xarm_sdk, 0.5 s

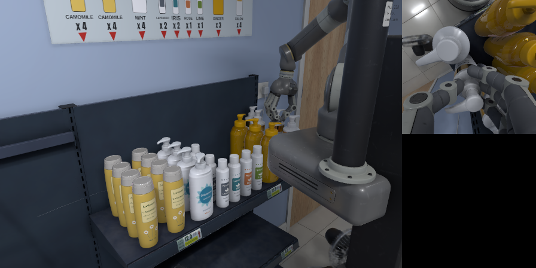R 619 -253 239, 4 10 -99, 28 95 11, 24, tips 0 -20 175, 30 6 173, 0 27 179, -30 19 177. Base. Camera -368 568 601, 86 -38 -33, -41 -91 -3
arm.set_servo_cartesian([619.1, -252.7, 238.8, 173.9, 0.5, 163.3])
arm.set_gripper_position(135)
arm.move_thumb(0.0, -19.9, 174.7)
arm.move_index(30.3, 5.6, 172.7)
arm.move_middle(0.0, 27.5, 178.6)
arm.move_ring(-30.3, 19.0, 177.5)
base.move(0.0, 0.0, 0.0)

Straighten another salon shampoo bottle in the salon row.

arm.set_servo_cartesian([611.8, -242.7, 226.9, 173.4, 0.8, 165.3])
arm.set_gripper_position(64)
arm.move_thumb(0.0, -20.9, 174.6)
arm.move_index(30.3, 6.6, 172.7)
arm.move_middle(0.0, 28.7, 178.6)
arm.move_ring(-30.3, 20.0, 177.5)
